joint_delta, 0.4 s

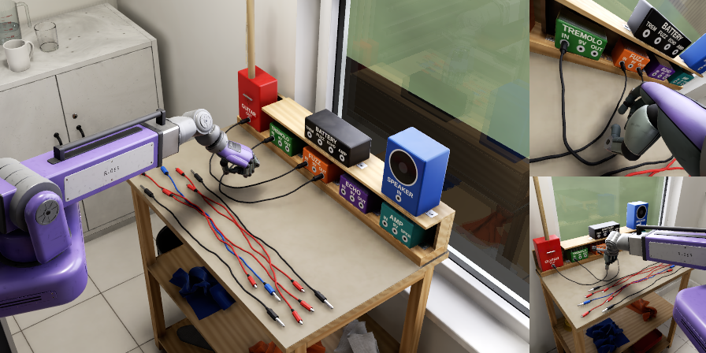R joints -35 80 46 -29 -54 63, 592 305 896, 2 10 -99, 97 -25 0, 7, tips 17 29 104, 18 66 105, 6 36 86, -9 32 78, -18 33 70. Torso joints 683. Base. Camera 227 -1182 2053, 22 76 -61, 96 -28 0

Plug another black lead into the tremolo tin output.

R484496476598540305499t500500500i500500500m500500500r500500499l500500500
